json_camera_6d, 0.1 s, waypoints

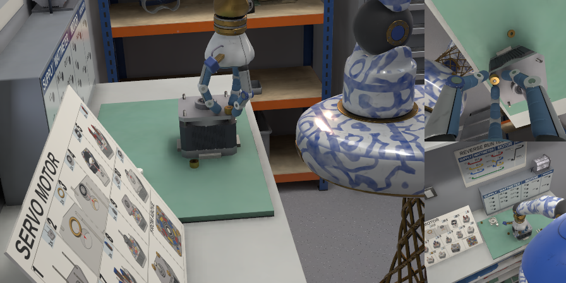R 31 -70 1229, -1 88 47, -62 -37 69, 28, tips 0 -22 147, 19 11 147, -19 11 147. Base. Camera 583, -5 -90 -43
{"arm": {"position": [0.031, -0.070, 1.229], "rotation": [-0.785, 0.288, -0.549, -0.619, -0.374, 0.690], "gripper": 0.028, "thumb": [0.000, -0.022, 0.147], "index": [0.019, 0.011, 0.147], "middle": [-0.019, 0.011, 0.147]}, "base": [0.000, 0.000, 0.000]}

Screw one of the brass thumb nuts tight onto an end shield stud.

{"arm": {"position": [0.032, -0.069, 1.229], "rotation": [-0.792, 0.288, -0.539, -0.611, -0.360, 0.705], "gripper": 0.021, "thumb": [0.000, -0.019, 0.147], "index": [0.015, 0.009, 0.147], "middle": [-0.017, 0.010, 0.147]}, "base": [0.000, 0.000, 0.000]}
